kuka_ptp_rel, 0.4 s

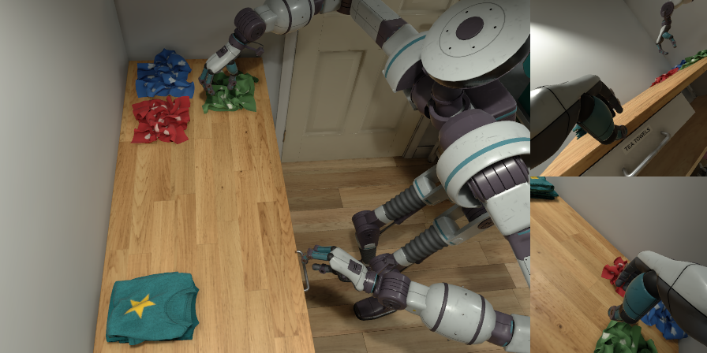R joints 70 85 -42 113 75 -57 20, 659 -481 986, 0 0 -100, 99 17 0, 50, tips 22 23 153, 30 93 155, 6 93 155. L joints -9 48 -4 136 37 -1 -3, 472 181 832, 62 -42 -66, -54 38 -75, 30, tips 22 -33 153, 30 -83 155, 6 -83 154. Torso joints 426. Base. Camera 801 720 2019, -17 -59 -79, -98 20 5

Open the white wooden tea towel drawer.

R: PTP_REL {A1 0.10, A2 -0.32, A3 0.02, A4 -0.13, A5 -0.19, A6 -0.31, A7 0.02}
L: PTP_REL {A1 -4.57, A2 -6.00, A3 -1.27, A4 -0.84, A5 -3.72, A6 4.05, A7 -3.31}
